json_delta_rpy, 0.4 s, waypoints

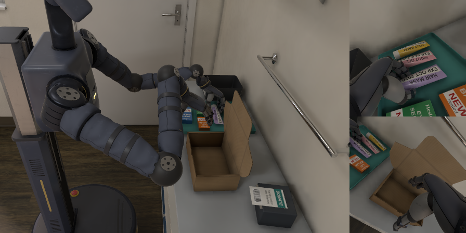R 483 -89 980, 0 0 -100, 100 0 0, 96, tips 15 -12 123, 21 106 124, 4 106 125, -13 107 122, -28 104 102. L 676 211 805, -1 -32 -95, -100 5 -1, 31, tips 15 -25 124, 21 -71 125, 4 -70 125, -12 -69 122, -28 -68 109. Base. Camera 257 -911 1611, 15 79 -59, 99 -14 6

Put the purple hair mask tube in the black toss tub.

{"right": {"position": {"x": 0.1, "y": 0.3, "z": 0.0}}, "left": {"position": {"x": -0.5, "y": 1.4, "z": 17.4}, "rotation": {"roll": -0.1, "pitch": 0.2, "yaw": 0.3}, "grip": 0.17, "thumb": {"thumb_x": 0.6, "thumb_y": -10.8, "thumb_z": -2.6}, "index": {"index_x": -0.2, "index_y": 8.1, "index_z": -1.7}, "middle": {"middle_x": 0.1, "middle_y": 2.1, "middle_z": -0.4}, "ring": {"ring_x": 0.3, "ring_y": 2.9, "ring_z": -0.1}, "little": {"little_x": 0.1, "little_y": 0.9, "little_z": 0.0}}}
